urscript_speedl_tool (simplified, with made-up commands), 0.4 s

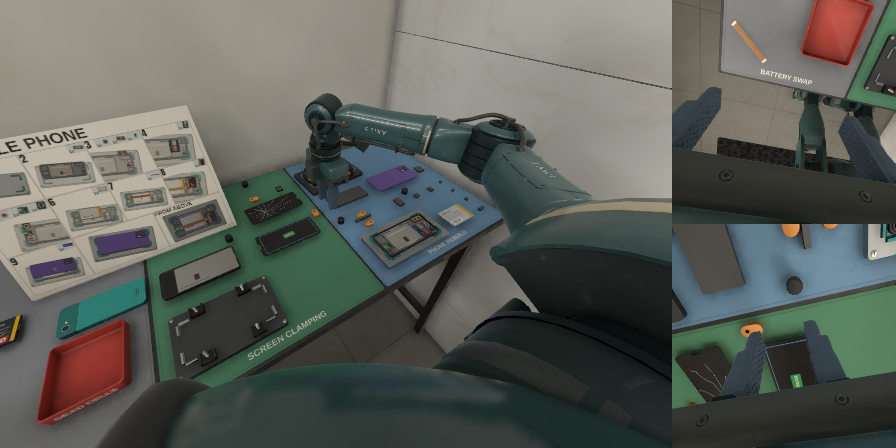R -20 403 491, 1 100 -1, 53 -1 -85, 37. L -449 210 24, 0 100 0, 85 0 53, 110. Base. Head -32 45. Camera 483, 0 71 71, 100 0 0

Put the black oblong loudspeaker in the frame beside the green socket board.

right: speedl(in_tool([-0.008, -0.025, -0.001, 0.00, 0.00, 0.00]), a=5)
right: rq_move(169)
left: speedl(in_tool([0.000, 0.000, 0.000, 0.00, 0.00, 0.00]), a=5)
left: rq_move(0)
set_base([0.000, 0.000, 0.000])
set_head([0.00, 0.00])
